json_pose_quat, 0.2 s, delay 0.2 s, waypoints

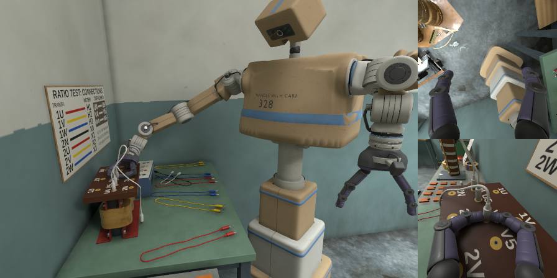R 555 -429 190, 75 57 -34, 63 -78 6, 6, tips 0 -13 130, 0 10 131. L 251 331 236, 0 0 -100, 47 -88 0, 126, tips 0 75 146, 0 -74 147. Base. Camera 880 400 531, -69 -69 -23, -70 71 -3
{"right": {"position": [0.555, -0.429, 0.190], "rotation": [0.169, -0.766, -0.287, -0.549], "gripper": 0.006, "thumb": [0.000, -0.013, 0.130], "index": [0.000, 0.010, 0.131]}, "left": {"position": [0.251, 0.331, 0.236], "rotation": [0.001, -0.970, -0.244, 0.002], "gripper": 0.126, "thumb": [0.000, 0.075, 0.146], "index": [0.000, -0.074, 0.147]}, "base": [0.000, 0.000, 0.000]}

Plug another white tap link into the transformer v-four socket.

{"right": {"position": [0.555, -0.430, 0.191], "rotation": [0.167, -0.771, -0.286, -0.544], "gripper": 0.008, "thumb": [0.000, -0.015, 0.130], "index": [0.000, 0.012, 0.131]}, "base": [0.000, 0.000, 0.001]}
